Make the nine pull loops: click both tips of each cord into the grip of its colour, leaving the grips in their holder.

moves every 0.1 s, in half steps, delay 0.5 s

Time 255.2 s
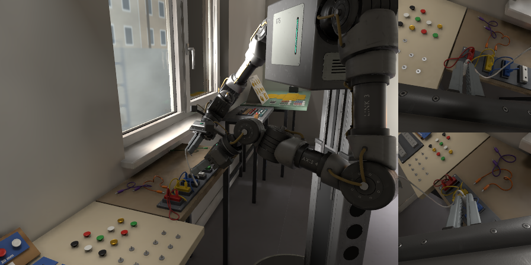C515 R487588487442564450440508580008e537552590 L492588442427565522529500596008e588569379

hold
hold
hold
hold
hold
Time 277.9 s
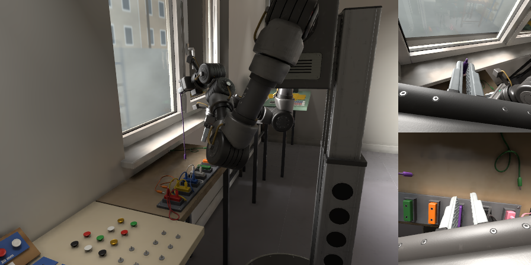C515 R501600562470595505508498600022e591574556 L479536530445536576581500559008e517567431

hold
hold
hold
hold
hold
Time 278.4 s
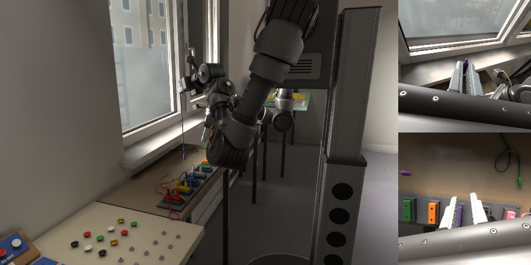C515 R501600562470595505508498600022e591574556 L479536530445536576581500559008e517567431

hold
hold
hold
hold
hold
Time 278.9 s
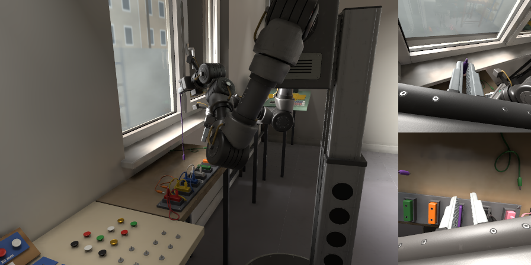C515 R501600562470595505508498600022e591574556 L479536530445536576581500559008e517567431

L498502501498498501500e526508523
L496510500497496499500e553516543
L494522501495496498500e557516542
L492530502492496497500e537510527
L487530501494498496500e505500496
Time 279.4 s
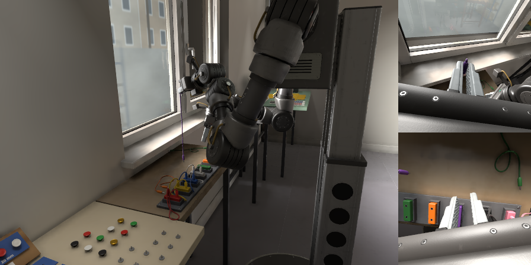C515 R501600562470595505508498600022e591574556 L479536530445536576581500559008e517567431

L487530500495498494500e485498472
L483530492492498493500e484498475
R499500498 L481528487490496493500e490498487
R493500494502494499500 L479528483490494493500e507502501
R482500491503486501500 L474530481489492492500e523506511
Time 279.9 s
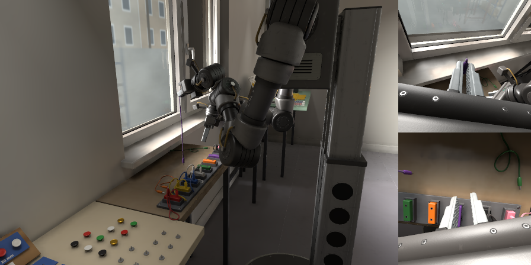C515 R501600563469595505508498600022e591574556 L477541530444540572579501561008e526570438

R469500481504476500500 L467534478489490490500
R458498471508470498500 L464536475489490490500
R452498467508466498500 L462542471486490489500
R453500469509464500500 L468548475486490489500
R450500468509464500500 L468552473485488492500
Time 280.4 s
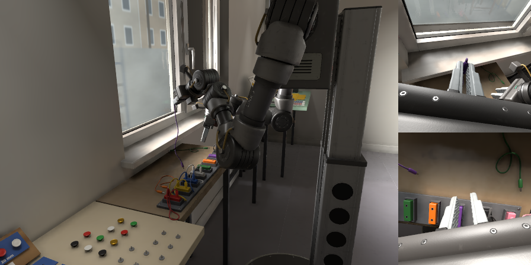C515 R499601561469595504503497600022e589574555 L472549527444550566576501564008e527570436

R449500466509464500500 L470558474485486492500
R452498467506466499500 L467564471485486492500
R459500473506472499500 L470562474486488489500
R475498483504482500500 L479552479489492490500
R490498493503490501500 L486538484492496493500
